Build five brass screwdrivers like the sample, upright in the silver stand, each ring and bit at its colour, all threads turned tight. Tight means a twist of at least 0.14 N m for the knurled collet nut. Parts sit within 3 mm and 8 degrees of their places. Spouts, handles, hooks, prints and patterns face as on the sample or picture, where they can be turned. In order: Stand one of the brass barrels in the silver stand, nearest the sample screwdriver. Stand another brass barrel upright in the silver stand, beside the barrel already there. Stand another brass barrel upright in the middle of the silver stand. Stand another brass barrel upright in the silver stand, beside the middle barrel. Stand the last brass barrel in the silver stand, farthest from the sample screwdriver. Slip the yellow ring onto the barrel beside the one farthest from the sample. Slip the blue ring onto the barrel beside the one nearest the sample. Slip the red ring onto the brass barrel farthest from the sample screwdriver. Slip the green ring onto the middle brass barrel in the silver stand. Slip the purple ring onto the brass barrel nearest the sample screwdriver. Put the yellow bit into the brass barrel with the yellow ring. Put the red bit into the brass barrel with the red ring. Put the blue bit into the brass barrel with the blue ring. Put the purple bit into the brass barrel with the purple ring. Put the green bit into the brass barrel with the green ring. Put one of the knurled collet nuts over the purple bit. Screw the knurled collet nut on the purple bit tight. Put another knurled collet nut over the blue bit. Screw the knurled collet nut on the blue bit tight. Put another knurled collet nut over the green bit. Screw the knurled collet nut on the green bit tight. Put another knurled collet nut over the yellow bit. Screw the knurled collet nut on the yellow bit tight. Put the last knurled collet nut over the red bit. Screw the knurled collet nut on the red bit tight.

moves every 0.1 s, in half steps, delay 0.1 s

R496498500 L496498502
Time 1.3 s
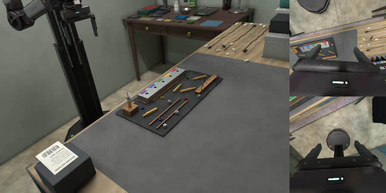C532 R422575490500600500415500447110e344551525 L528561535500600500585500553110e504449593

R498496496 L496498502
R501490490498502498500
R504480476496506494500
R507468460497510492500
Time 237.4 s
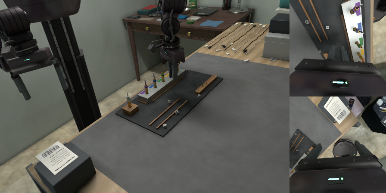C532 R412585398512599487402510484110e352576463 L516617457500600500454499589016e520514523

L587518512498474500500
L583518513500472498500
L567516510500470498500
L550514507500472500500
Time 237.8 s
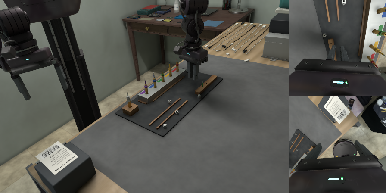C532 R412585398512599487402510484110e352576463 L536621460500600500437500577016e520515522

L530508506500480500500
L512504503500488498500
L502500502500494498500
hold
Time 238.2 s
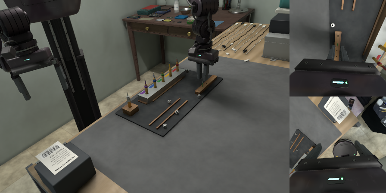C532 R412585398512599487402510484110e352576463 L544624461500600500425500566016e520517521

hold
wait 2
L498504502
L498512502
L498518502
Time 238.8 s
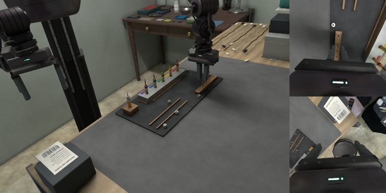C532 R412585398512599487402510484110e352576463 L544624461500600500425500566016e520517520

L498522500
L496520500
L496512502
L498504502
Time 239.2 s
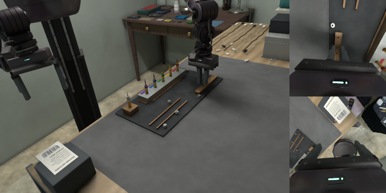C532 R412585398512599487402510484110e352576463 L544629461500600500425500566016e520520519

hold
hold
L498498502500500500484
hold
hold
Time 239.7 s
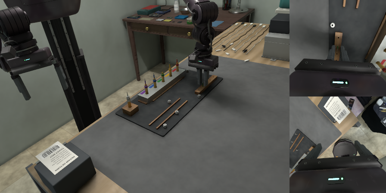C532 R412585398512599487402510484110e352576463 L544630461500600500424500566016e520520518

L496496500
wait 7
L496496500
hold
L496496500498500500500
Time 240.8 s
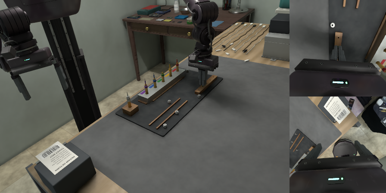C532 R412585398512599487402510484110e352576463 L544630461500600501424500566002e520520518

hold
hold
L496488500
L494478502
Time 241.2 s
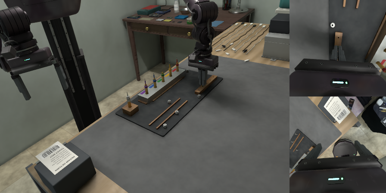C532 R412585398512599487402510484110e352576463 L544630461500600500424500566002e520520519

L484464505
L469454510
L449452519
L432456526
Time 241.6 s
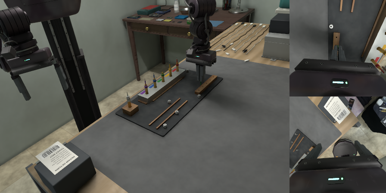C532 R412585398512599487402510484110e352576463 L541623461500600499425500566002e520516523

L422462529
L418464529
L414466531
L414468531
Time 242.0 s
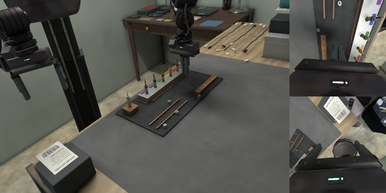C532 R412585398512599487402510484110e352576463 L525614467500600499425501566002e520507531

L418472529
L426478525
L445486519
L465494512
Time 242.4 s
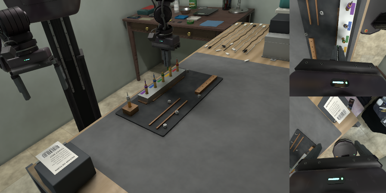C532 R412585398512599487402510484110e352576463 L507608473500600499424501566002e518501536

L484498507
hold
hold
hold
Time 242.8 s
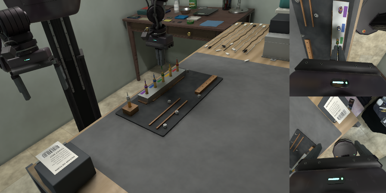C532 R412585398512599487402510484110e352576463 L503608475500600500424500566002e518501537

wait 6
L498500500
hold
hold
L498498502
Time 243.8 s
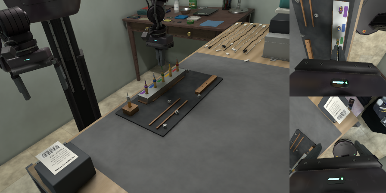C532 R412585398512599487402510484110e352576463 L503608474500600500424500566002e518501537

hold
L498500502
L498502502
L498506500
L498508500
L498508502
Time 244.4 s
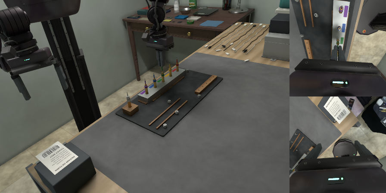C532 R412585398512599487402510484110e352576463 L503609474500600500424500565002e518501536

L498508502
L496508502
L496508502
L498510502
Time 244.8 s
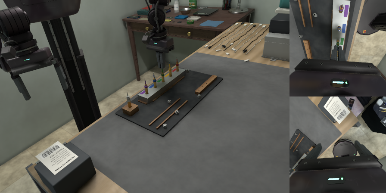C532 R412585398512599487402510484110e352576463 L503611474500600500425500566002e519502536

L498510502
L498508500
L498508500
L498508502
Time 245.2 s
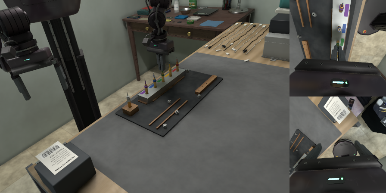C532 R412585398512599487402510484110e352576463 L503614474500600500424500566002e519503535

L498506502
hold
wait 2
L498498502500500500511
hold
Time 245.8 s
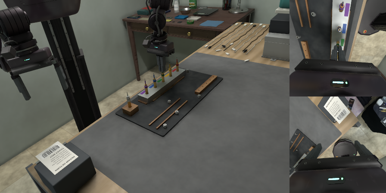C532 R412585398512599487402510484110e352576463 L503615474500600500424500566002e519504534

hold
hold
hold
hold
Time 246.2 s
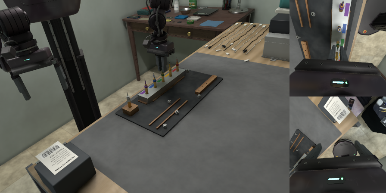C532 R412585398512599487402510484110e352576463 L503615475500600500424500566013e519504534

L498494500
L498486500
L498472502500498500500
L498458502
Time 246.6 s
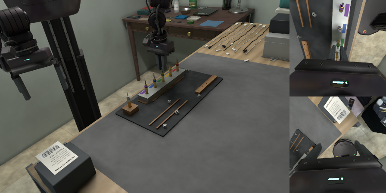C532 R412585398512599487402510484110e352576463 L503613474500600500424500565013e519504535

L502456496500492500500
L511470489500484500500
L525492478500478500512
L540514464500472500500
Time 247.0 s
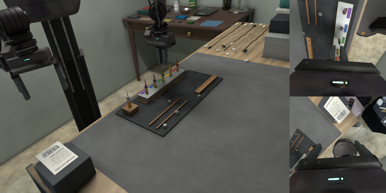C532 R412585398512599487402510484110e352576463 L505606473500600500419500559013e518501537

L551530453500470500500
L559538448500470498500
L562542446500472498500
L562544446500474500500e504550440
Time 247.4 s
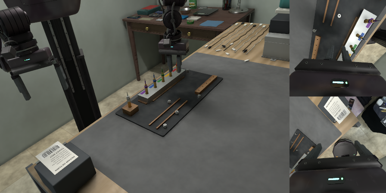C532 R412585398512599487402510484110e352576463 L518613462500600500408500539025e520509529

L561544448500474500500e500546438
L561542448500472498500e496544436
L551540455500472498500
L540534462498472498500
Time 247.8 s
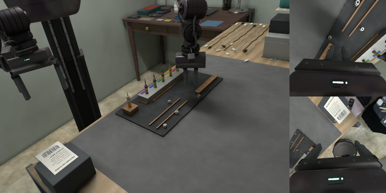C532 R412585398512599487402510484110e352576463 L532624450499600501402499518025e520520516

L528526476498476498500
L515514487500482498500
L506504496500490498500
hold
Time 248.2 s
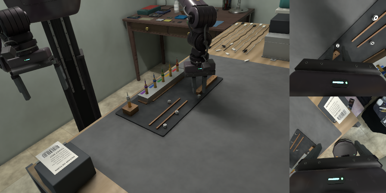C532 R412585398512599487402510484110e352576463 L537629445500600501400500502025e518525508

L498498502
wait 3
L496504502
L496512502
L496518502
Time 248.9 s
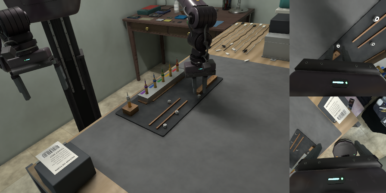C532 R412585398512599487402510484110e352576463 L538629445500600500400500502025e518526508

L496522500
L496518500
L496512502
hold
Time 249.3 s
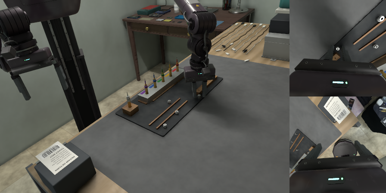C532 R412585398512599487402510484110e352576463 L537634444500600500400500502025e517528506

L498500502
L500498502498500500475
hold
hold
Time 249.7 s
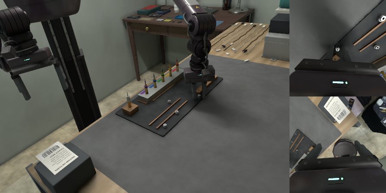C532 R412585398512599487402510484110e352576463 L537635445500600500400500502025e517528506

hold
hold
hold
hold
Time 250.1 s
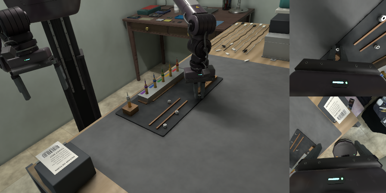C532 R412585398512599487402510484110e352576463 L537635445500600500400500502012e517528506

hold
L496488502
L496480502500498500500
L490470501500490500500
L482464503500482500500
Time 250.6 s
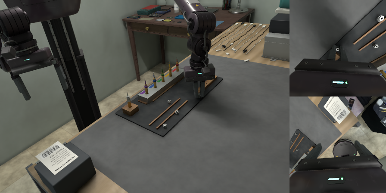C532 R412585398512599487402510484110e352576463 L537633445500600500400500501012e518527507

L465464508500476500500
L445466511502470500500
L429464512502466500500
L417462515500466500500
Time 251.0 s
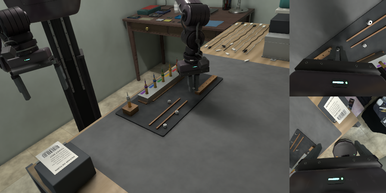C532 R412585398512599487402510484110e352576463 L530626446500600500401500483012e519524512

L409460516500468500500
L405460516500468500500
L405462514500468502500
L407464516500468502500
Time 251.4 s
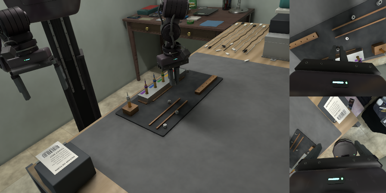C532 R412585398512599487402510484110e352576463 L511617449501600500409500459012e520521517

L411468514500468500500
L417472513502466500500
L433480512502466500500
L451486509500470500500e501502486
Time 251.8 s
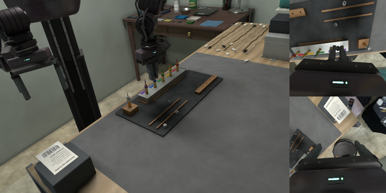C532 R412585398512599487402510484110e352576463 L490610452500600500424500435012e519522516

L472494506500476500500e503496488
L486496501500484502500e501496490
L492498501
hold
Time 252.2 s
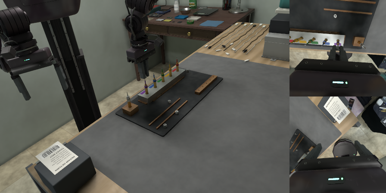C532 R412585398512599487402510484110e352576463 L485609453500600500434500425012e520521514

hold
hold
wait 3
L498500502
L498502502500500498500
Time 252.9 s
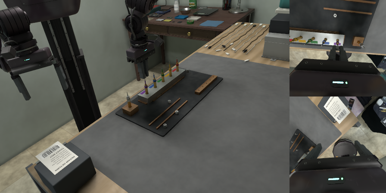C532 R412585398512599487402510484110e352576463 L484609453499600500435500424012e520521514

L498504502
L498506502
L498508502
L498508502
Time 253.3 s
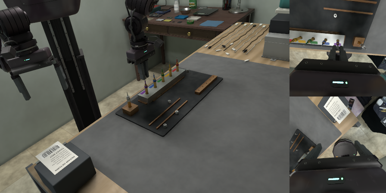C532 R412585398512599487402510484110e352576463 L485610453500600500435500424012e520522514

L496508502
L496510502
L498510500498500498500
L498508500496500496500
